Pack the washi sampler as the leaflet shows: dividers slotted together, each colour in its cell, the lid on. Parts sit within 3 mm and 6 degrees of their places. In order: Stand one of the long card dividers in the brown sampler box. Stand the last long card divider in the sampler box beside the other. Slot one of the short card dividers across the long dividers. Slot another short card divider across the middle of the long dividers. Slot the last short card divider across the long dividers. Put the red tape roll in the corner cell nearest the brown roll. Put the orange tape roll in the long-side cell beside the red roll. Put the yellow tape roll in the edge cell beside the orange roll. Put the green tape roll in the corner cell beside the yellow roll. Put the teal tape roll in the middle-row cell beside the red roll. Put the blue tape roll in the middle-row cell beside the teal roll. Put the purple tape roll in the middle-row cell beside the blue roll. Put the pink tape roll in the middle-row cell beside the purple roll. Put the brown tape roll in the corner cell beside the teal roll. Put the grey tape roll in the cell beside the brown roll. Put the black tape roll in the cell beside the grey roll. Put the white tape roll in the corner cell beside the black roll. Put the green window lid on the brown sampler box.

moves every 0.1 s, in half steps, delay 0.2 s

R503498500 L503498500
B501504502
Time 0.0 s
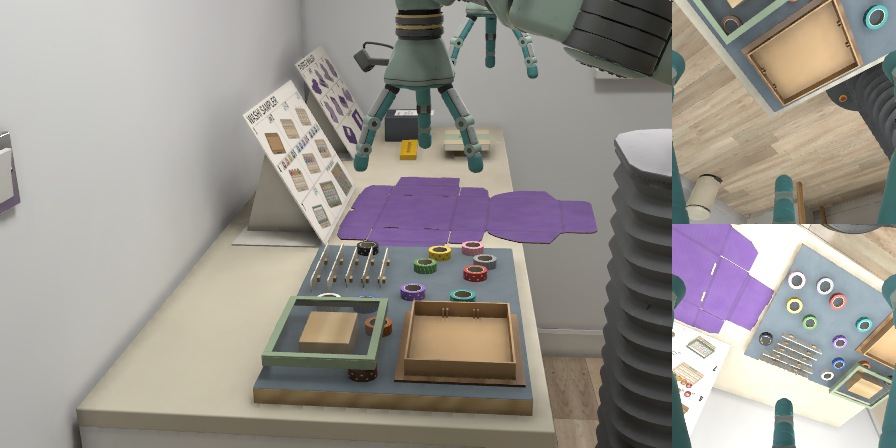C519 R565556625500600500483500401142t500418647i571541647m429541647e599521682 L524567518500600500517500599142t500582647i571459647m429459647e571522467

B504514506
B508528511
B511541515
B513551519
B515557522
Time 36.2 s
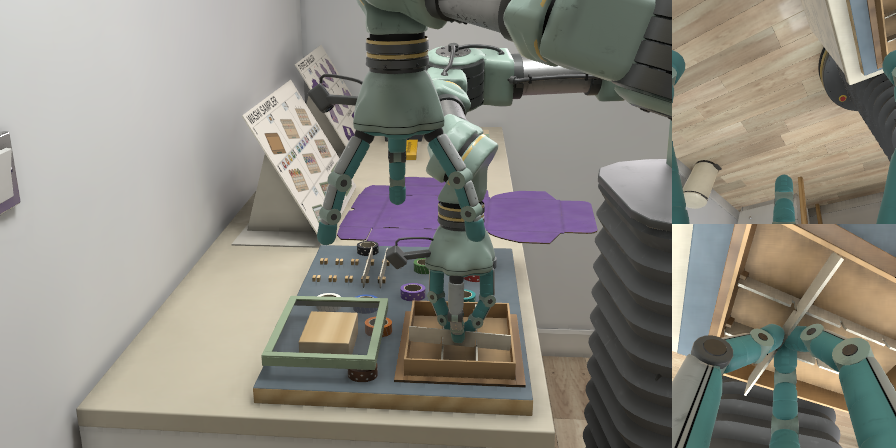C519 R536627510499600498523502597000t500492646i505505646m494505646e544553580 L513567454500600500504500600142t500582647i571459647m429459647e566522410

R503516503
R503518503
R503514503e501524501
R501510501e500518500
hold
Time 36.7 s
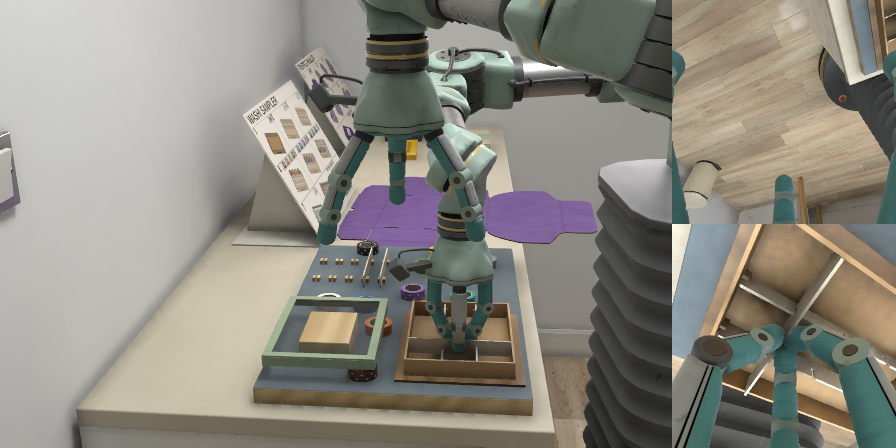C519 R536631510500600498514502599000t500492646i505505646m494505646e544555579 L513567454500600500504500600142t500582647i571459647m429459647e566522410

hold
Rt500513493
hold
R503498503
Rt500496500i504501500m496501501
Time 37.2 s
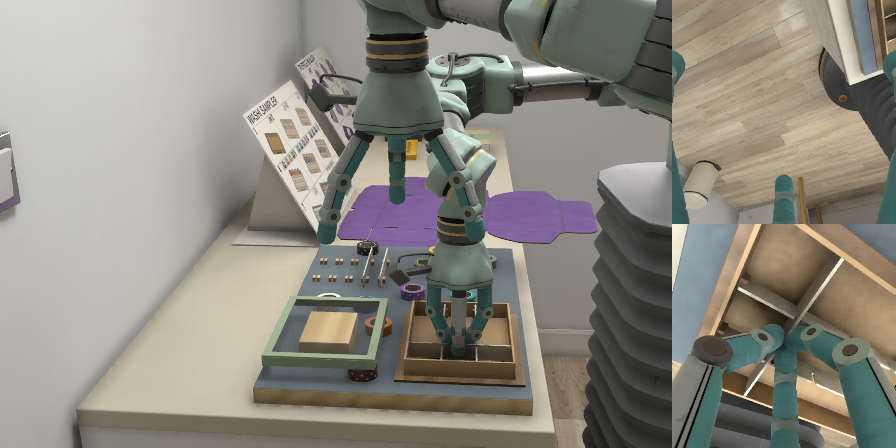C519 R536631510500600498514502599000t500492646i505505646m494505646e544556579 L513567454500600500504500600142t500582647i571459647m429459647e566523410

Rt500495499m495501500
Ri505501500m495501500
Rt500496499i506502501m495502501
Rt500499500i506502501m497501501
Rt500501501i508502502m497502501
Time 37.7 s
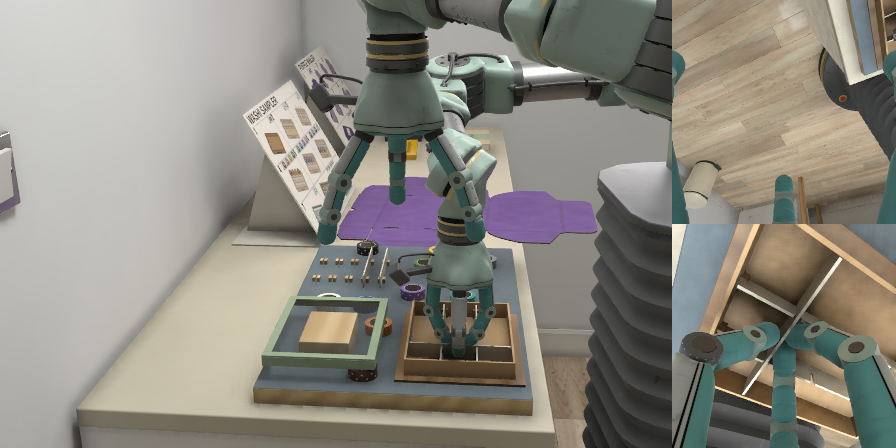C519 R536631510500600498514502599008t500487646i509506645m490506646e544556579 L513567454500600500504500600142t500582647i571459647m429459647e566523410

Ri509502503m496502502
Rm495502502
Rt500501500i508501503m495502503
Rm494502503
Ri507500502
Ri506500502m494501502
Ri505499502m494501501
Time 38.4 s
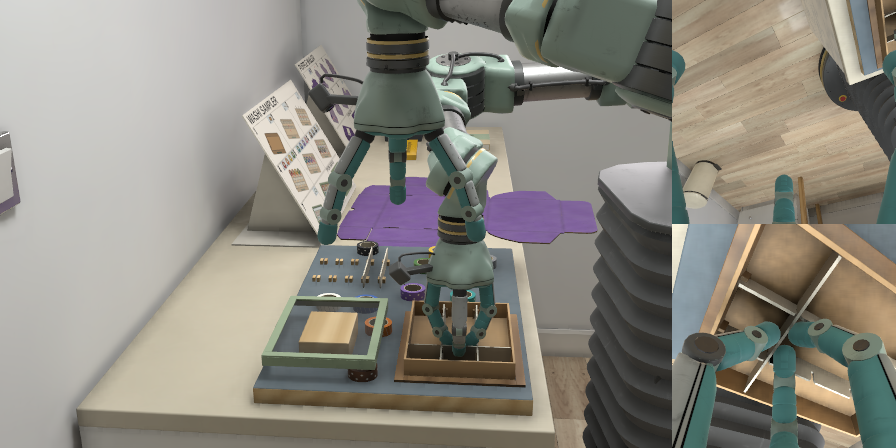C519 R536631510499600498514502599010t500488646i511506646m488507647e544556579 L513567454500600500504500600142t500582647i571459647m429459647e566523410

hold
R501500501i503499501m496500500
R501490501i501500501m499500501
R504478501t500499500i501501500m500501501
R504470501t500497500i502502500m499502501
R503470503t500496500m499501500
R500476511500506500500m499501499
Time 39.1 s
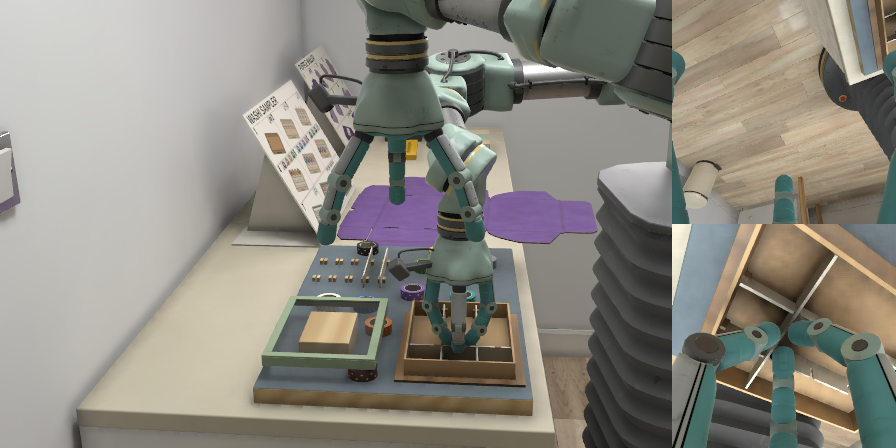C519 R536628510499600498514502599012t500487646i512506646m487508647e544554579 L513567454500600500504500600142t500582647i571459647m429459647e566523410

R495484523500512500500i501501501
R488490544500524500500
R483492564500532500500i501500501
R479492577500540500500
R478494581500542497500
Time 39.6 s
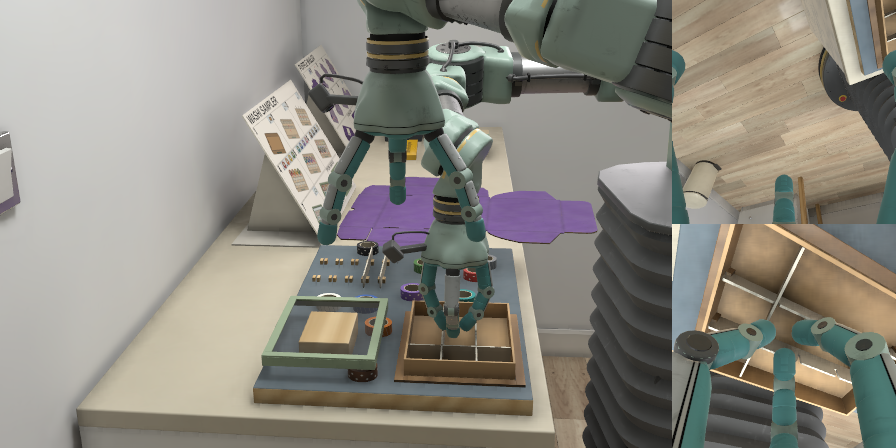C519 R534625516499600498527502596016t500484646i513508647m486508646e545552586 L513567454500600500504500600142t500582647i571459647m429459647e566523410

R478494581500544497500
R478496581501542499500
R479496580500542500500
R479496580500542500500
R479498580500542500500
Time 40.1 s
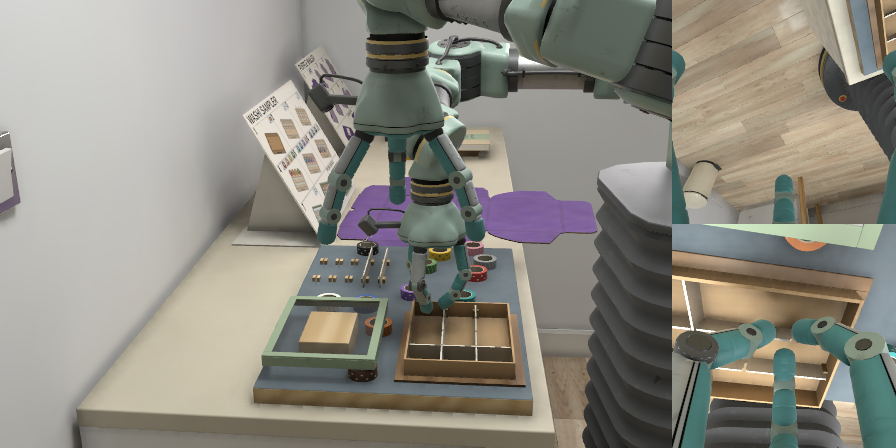C519 R528624534500600498557502582016t500484646i514508647m486508646e548552602 L513567454500600500504500600142t500582647i571459647m429459647e566523410

R478498581501542499500
R478500581501542499500
R477500580501542499500
R477500580501542501500
R477500580501542501500
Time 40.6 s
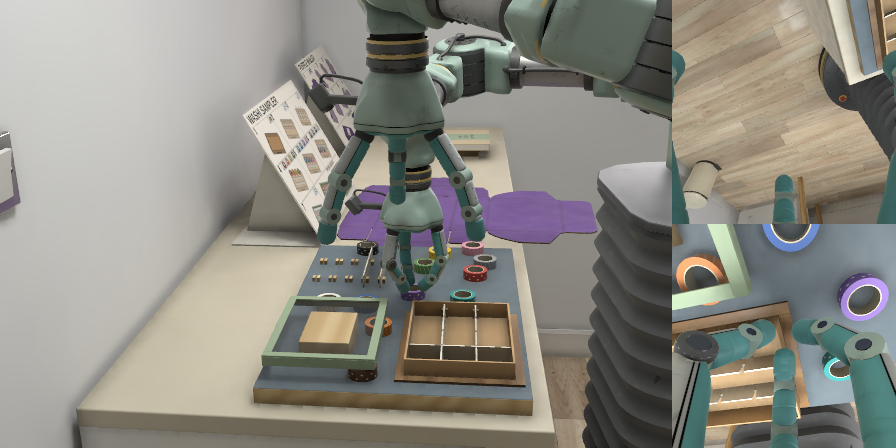C519 R523624550500600499579501562016t500484646i514508647m486508646e552553613 L513567454500600500504500600142t500582647i571459647m429459647e566523410

R479502580500544500500
R479504580500544500500
R479506580500542500500
R478506578501542499500
R478506578501542499500
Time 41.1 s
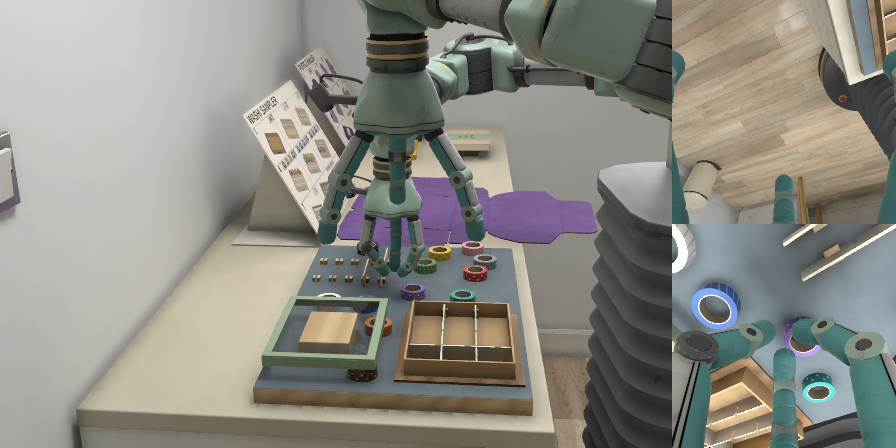C519 R517625570500600499596501529016t500484646i514508647m486508646e559554626 L513567455500600500504500600142t500582647i571459647m429459647e566523410

R478506578501542501500
R479506580501542501500
R479508577501540501500
R483508561500532500500
R490508540500522500500
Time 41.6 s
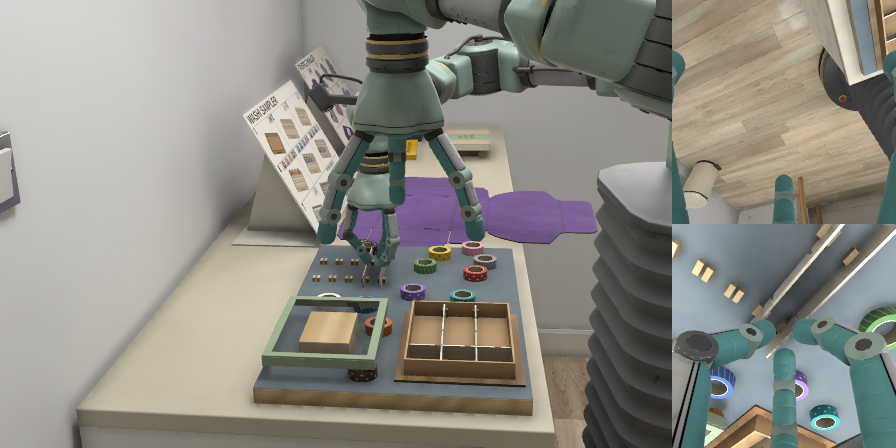C519 R511627586500600500600500499016t500484646i514508647m486508646e564556632 L513567455500600500504500600142t500582647i571459647m429459647e566523410

R495510520500512500500
R499514507
R501516501
R503516500
R503510500
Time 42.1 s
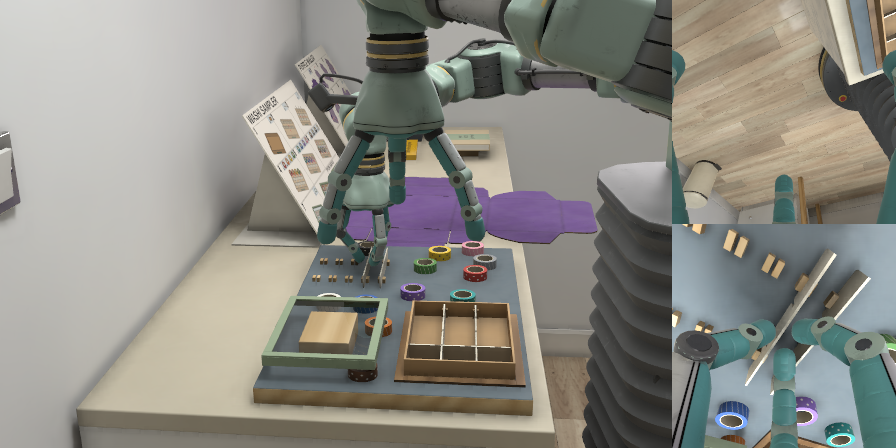C519 R509631593500600500599500486016t500484646i514508647m486508646e566558634 L513567455500600500504500600142t500582647i571459647m429459647e566523410

R503504500
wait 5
R503498497
hold
hold
R503496500
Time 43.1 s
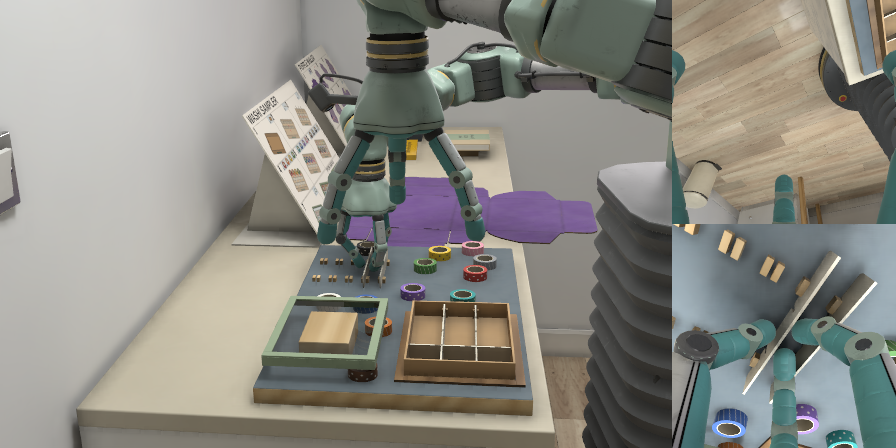C519 R509633593500600500599500486016t500484646i514508647m486508646e565559634 L513567455500600500504500600142t500582647i571459647m429459647e566523410

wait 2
Rt500504500i495497500m504497500
hold
Rt500505500i495497499m504497500
Rt500505500i494497499m504497500
Rm504498500
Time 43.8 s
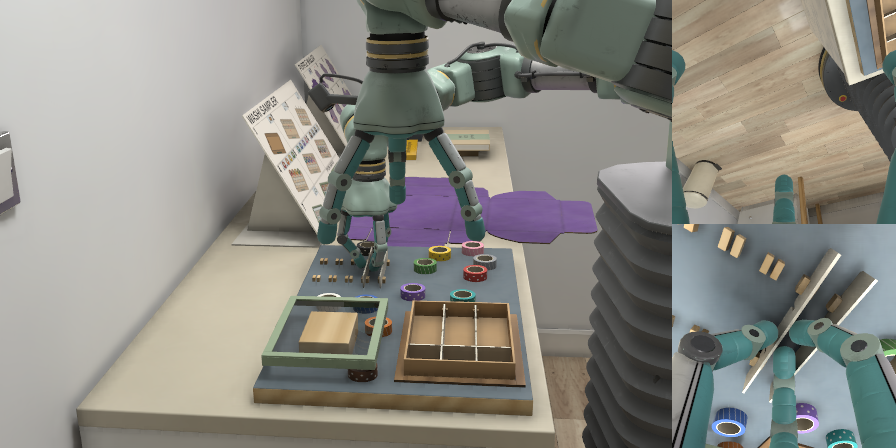C519 R509632593500600500599500486009t500487646i510506647m489506647e566559634 L513567455500600500504500600142t500582647i571459647m429459647e566523410

Rt500499500i495497500m505497500
Rm505497500
Rt500506497i494496496m506496496
Rt500512494i489493491m511494491
Rt500516492i484491487m516491487
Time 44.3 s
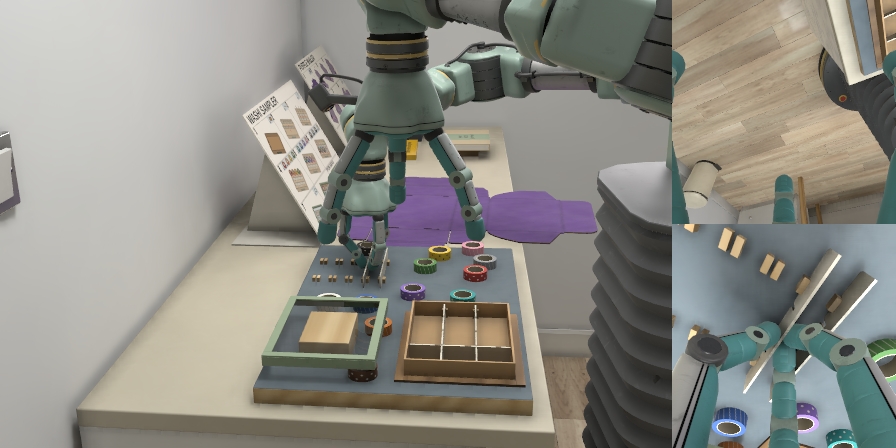C519 R509632593500600500599500486003t500488647i506504648m493504648e566559634 L513567455500600500504500600142t500582647i571459647m429459647e566523410

R503494500t500514493i484491489m516491489
R503484500m515491490
R503472500
R503464500
R504464496500498500500
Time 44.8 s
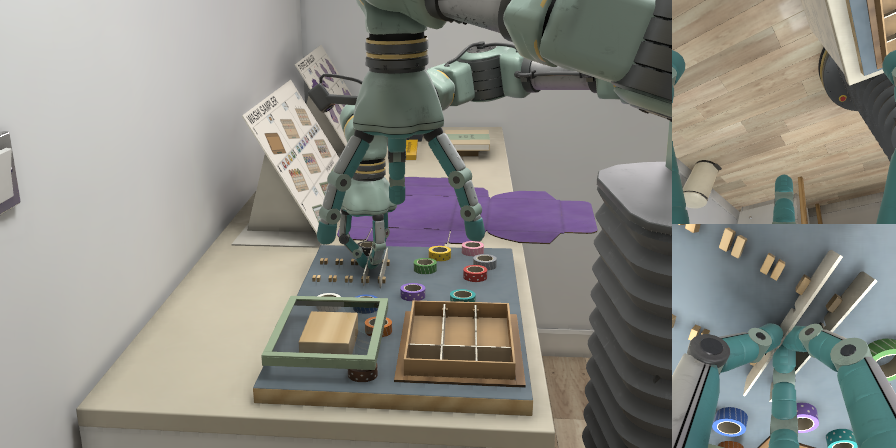C519 R509631593500600500599500486000t500491646i505504646m494504646e566558634 L513567455500600500504500600142t500582647i571459647m429459647e566523410

R507474487500492500500i485490489
R513482469500484500500
R521488449500472500500
R527486434500464500500
R531488427500460500500
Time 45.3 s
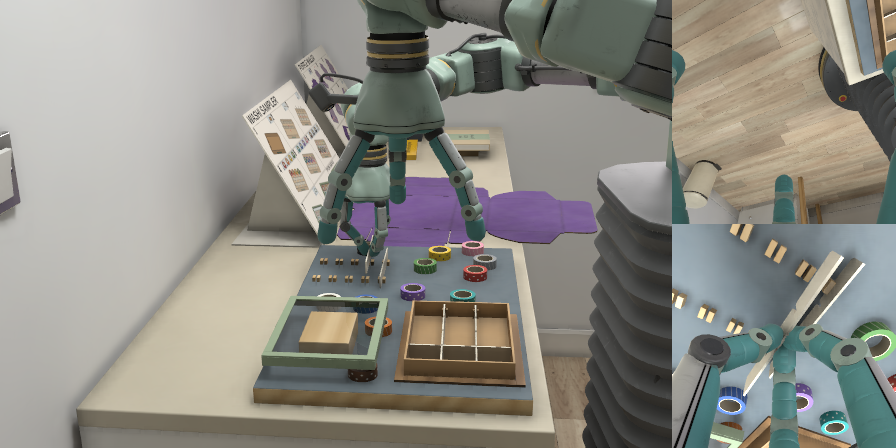C519 R511626590500600500600500492000t500491646i505504646m494504646e565555634 L513567455500600500504500600142t500582647i571459647m429459647e566523410

R532488426500458500500
R532490426500458500500
R532490426500458500500
R532492426500458500500
R532492426500458500500
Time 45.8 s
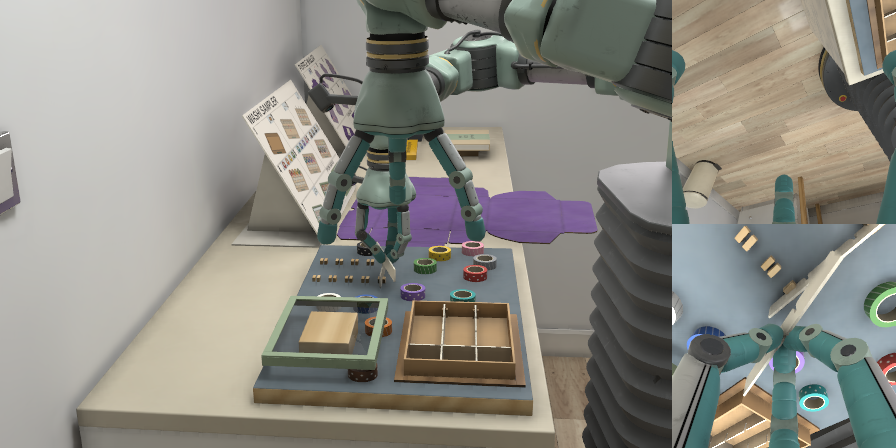C519 R517623573500600500597500524000t500491646i505504646m494504646e560553628 L513567455500600500504500600142t500582647i571459647m429459647e566523410

R532492426500460500500
R531494427500460500500
R531496427500460500500
R531496427499458499500
R532498426499458499500
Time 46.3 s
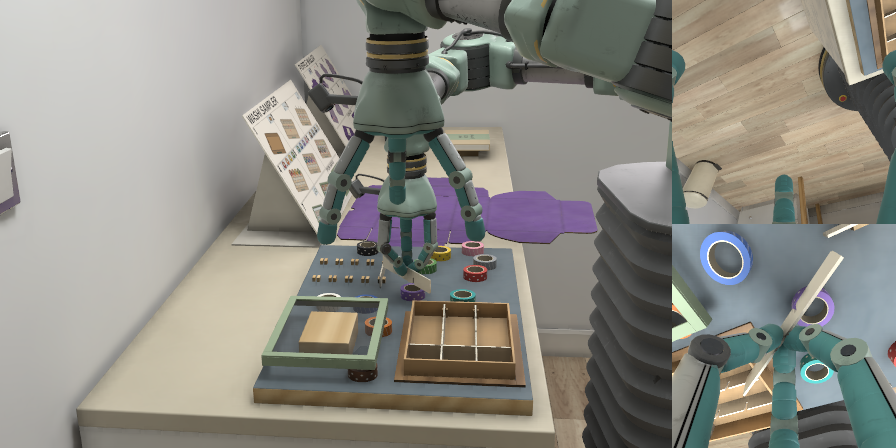C519 R524622558500600500586500551000t500491646i505504646m494504646e556552620 L513567455500600500504500600142t500582647i571459647m429459647e566523410

R532498426500458500500
R531500427500460500500
R531500427500460500500
R531502427500460500500
R531502427499458501500
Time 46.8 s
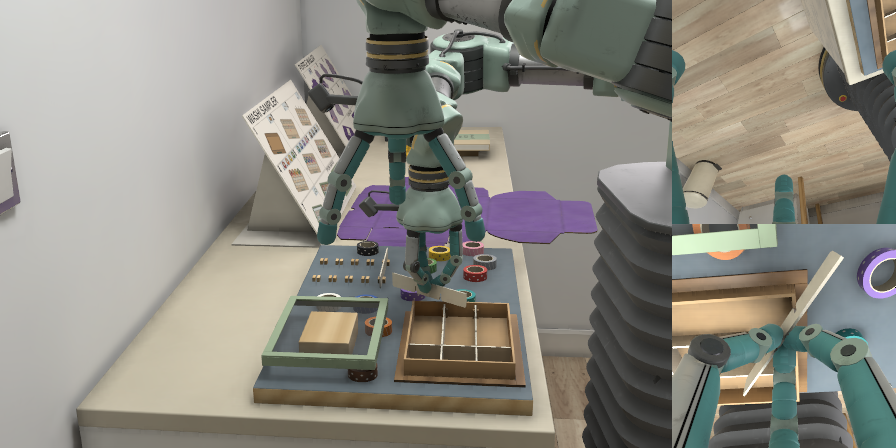C519 R531623540500600500563500578000t500491646i505504646m494504646e549551605 L513567454500600500504500600142t500582647i571459647m429459647e566523410

R531502427499458501500
R528502436500464500500
R522504454500474500500
R514504474499484499500
hold
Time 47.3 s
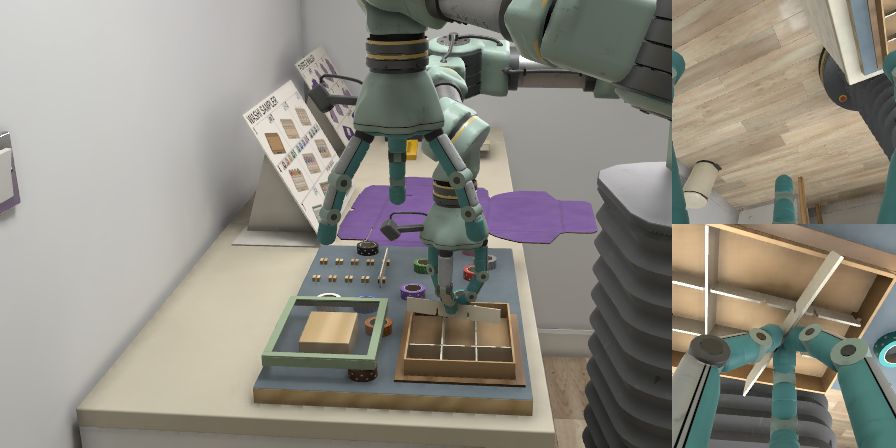C519 R538624523500600501536499593000t500491646i505504646m494504646e545550591 L513567454500600500504500600142t500582647i571459647m429459647e566523410

hold
hold
hold
hold
R501502501501500501500
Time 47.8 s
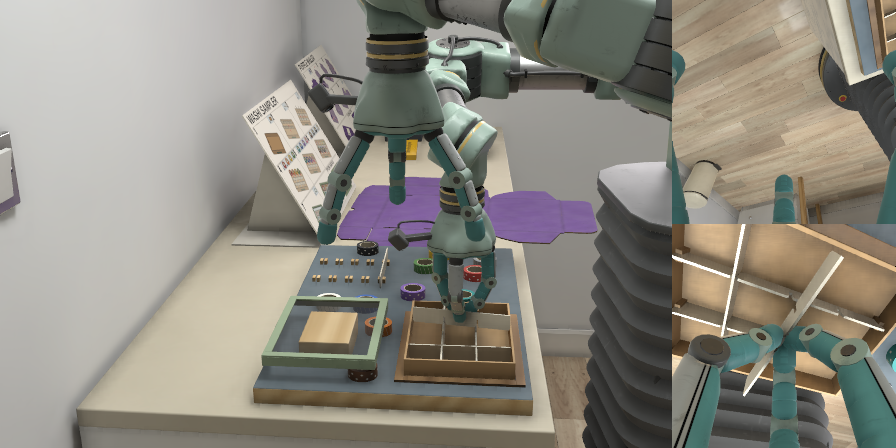C519 R539624521500600500531500595000t500491646i505504646m494504646e545551590 L513567455500600500504500600142t500582647i571459647m429459647e566523410

R501508501503498503500
R501510501503494503500
R501508501501490501500
R501504501500478500500
R501504501500470500500
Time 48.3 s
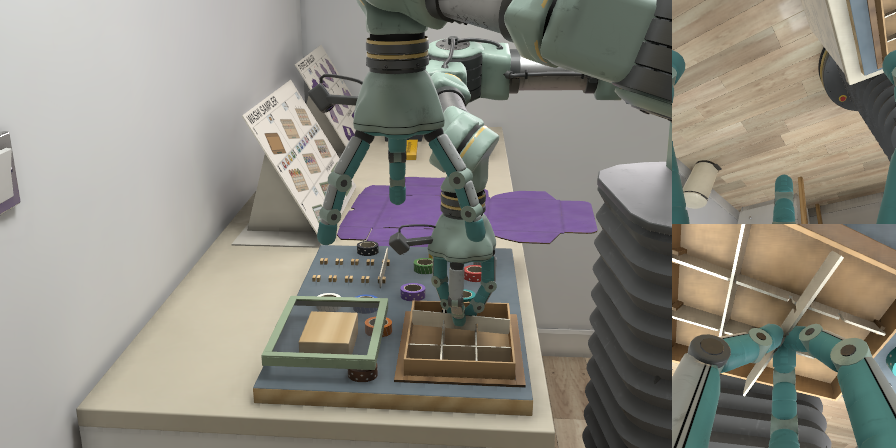C519 R538626521499600501529499596000t500491646i505504646m494504646e545551589 L513567454500600500504500600142t500582647i571459647m429459647e566523410

R501508501500474500500
R501512501
R503516503
R503518503
R503514503
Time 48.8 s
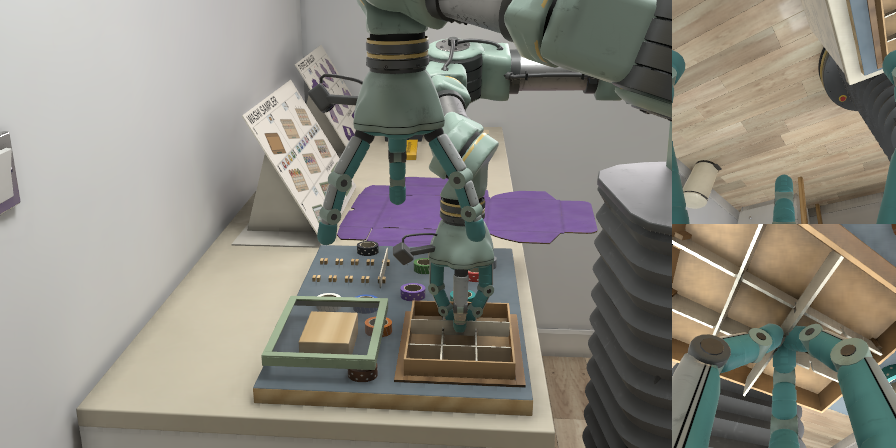C519 R538628521499600501514499599000t500491646i505504646m494504646e545551588 L513567454500600500504500600142t500582647i571459647m429459647e566523410

R501510501
hold
hold
hold
Rt500497500i503501500m497501500
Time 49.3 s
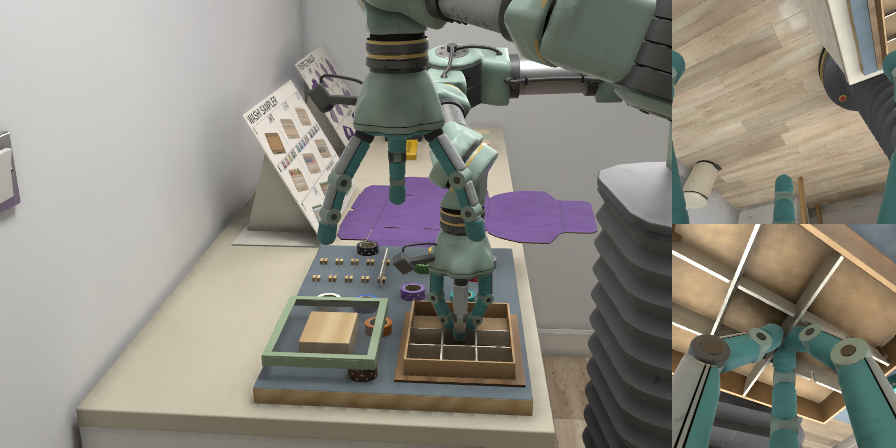C519 R538631521499600501514499599000t500491646i505504646m494504646e545554588 L513567454500600500504500600142t500582647i571459647m429459647e566523410

Rt500496500i504501500m496502500
Rt500495499i504501500m496502500
Ri504501500m496502501
Rt500501500i505502500m496502501
Ri504502501m496502502
Rt500503501m494502502
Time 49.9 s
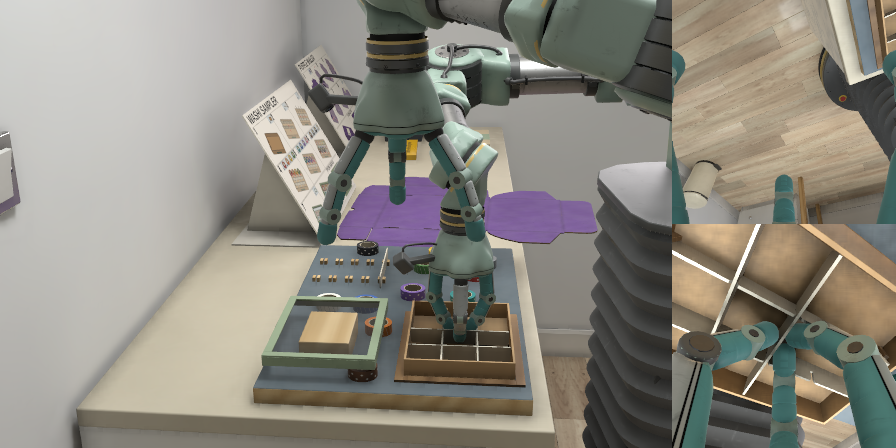C519 R538631521499600501514499599008t500486645i509505646m490506646e545554588 L513567454500600500504500600142t500582647i571459647m429459647e566523410

Ri505502502m493502502
Rt500501500i505502503m492502502
Ri506502503
hold
Ri507501503m493501503
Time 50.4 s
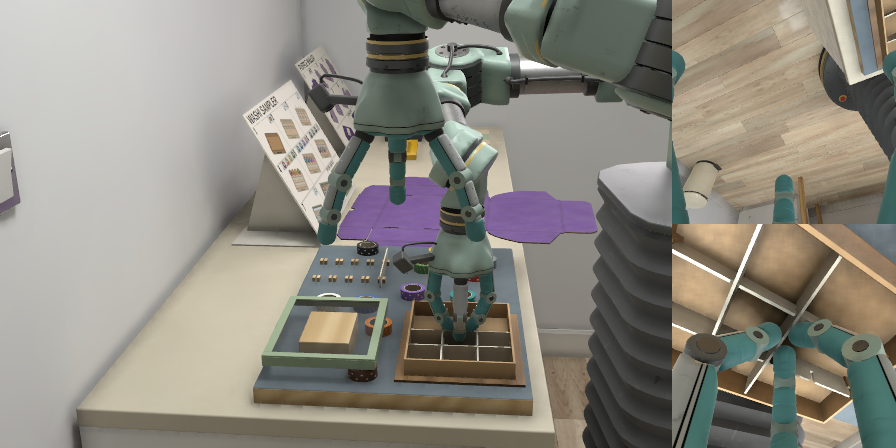C519 R538631521499600501514499599009t500489646i511507646m489507646e545553588 L513567454500600500504500600142t500582647i571459647m429459647e566523410

Ri507501502m494499502
Rm495498502
Ri508501501
Ri507500501m496498502
R503494503i503500501m498499501
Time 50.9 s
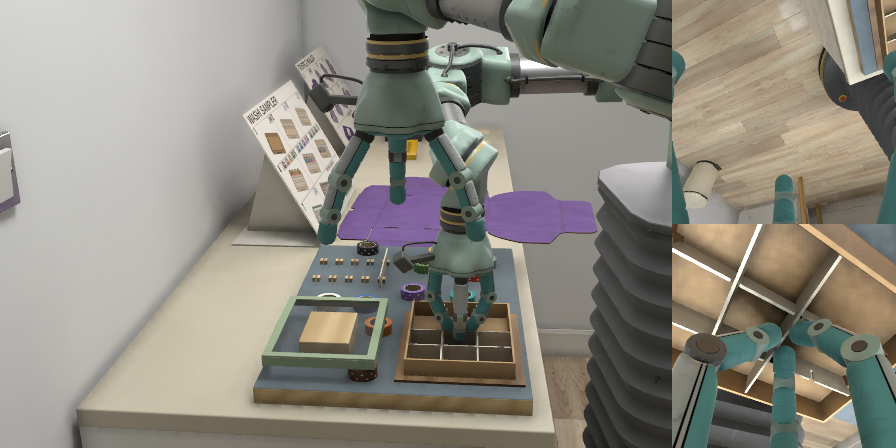C519 R538631521499600501514499599009t500489646i512507647m488507647e545553588 L513567454500600500504500600142t500582647i571459647m429459647e566523410

R501484501i499500501m500501500
R501474501t500498500i500501501m498502500
R501468501t500497500i501502500m498502499
R503472506500502500500t500496500
R500480514500508500500
